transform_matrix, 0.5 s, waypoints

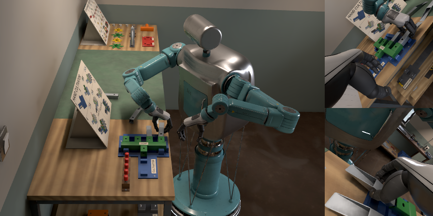R 393 58 45, -4 -4 -100, -82 58 1, 20, tips 15 28 124, 24 63 125, 7 63 125. L 408 300 143, -1 0 -100, -71 70 0, 47, tips 15 -15 124, 24 -78 125, 7 -78 125. Base. Camera 1357 1408 1137, -50 -70 -50, -83 56 5
right matrix: -0.575 -0.817 -0.039 0.393 -0.816 0.577 -0.039 0.058 0.055 0.010 -0.998 0.045; gripper: 0.020; thumb: 0.015 0.028 0.124; index: 0.024 0.063 0.125; middle: 0.007 0.063 0.125
left matrix: -0.703 -0.711 -0.006 0.408 -0.711 0.703 0.000 0.300 0.004 0.004 -1.000 0.143; gripper: 0.047; thumb: 0.015 -0.015 0.124; index: 0.024 -0.078 0.125; middle: 0.007 -0.078 0.125
base: 0.000 0.000 0.000

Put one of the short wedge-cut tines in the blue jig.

right matrix: -0.554 -0.832 -0.015 0.397 -0.832 0.555 -0.012 0.065 0.018 0.006 -1.000 0.046; gripper: 0.005; thumb: 0.016 0.045 0.120; index: 0.023 0.056 0.122; middle: 0.006 0.053 0.121
left matrix: -0.703 -0.711 -0.005 0.407 -0.711 0.703 0.000 0.300 0.004 0.004 -1.000 0.143; gripper: 0.048
